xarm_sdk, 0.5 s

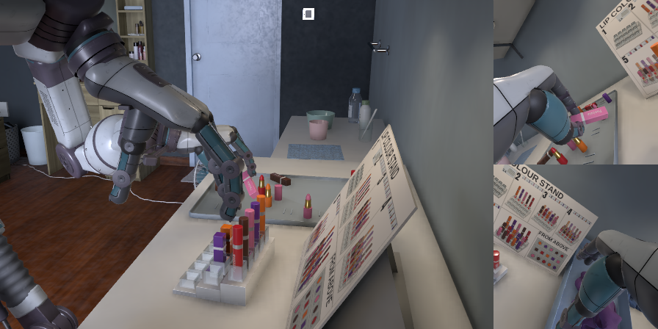R 581 -280 253, 0 0 -100, 100 0 0, 119, tips 21 -14 152, 30 130 154, 6 130 155. L 545 230 114, 54 31 -78, -76 -22 -61, 3, tips 21 -41 153, 24 -74 155, 9 -56 78. Base. Camera 793 -796 462, -22 93 -30, 97 23 0
right.set_servo_cartesian([581.4, -280.0, 252.8, 180.0, 0.2, 90.0])
right.set_gripper_position(850)
right.move_thumb(21.3, -13.6, 151.9)
right.move_index(29.9, 129.6, 153.6)
right.move_middle(5.7, 130.3, 154.5)
left.set_servo_cartesian([545.4, 229.9, 113.9, -142.0, 6.5, -68.7])
left.set_gripper_position(23)
left.move_thumb(21.4, -41.4, 152.9)
left.move_index(23.9, -74.2, 154.7)
left.move_middle(8.9, -55.8, 78.4)
base.move(0.0, 0.0, 0.0)

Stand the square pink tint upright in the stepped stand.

right.set_servo_cartesian([581.5, -280.1, 252.5, 180.0, 0.0, 90.0])
right.move_thumb(21.2, -13.5, 151.9)
right.move_index(30.0, 129.5, 153.6)
left.set_servo_cartesian([522.5, 122.8, 125.0, -133.5, 30.0, -88.1])
left.set_gripper_position(2)
left.move_thumb(23.4, -54.4, 149.1)
left.move_index(25.8, -61.6, 149.9)
left.move_middle(8.9, -55.0, 79.1)
base.move(0.0, -0.1, 0.0)
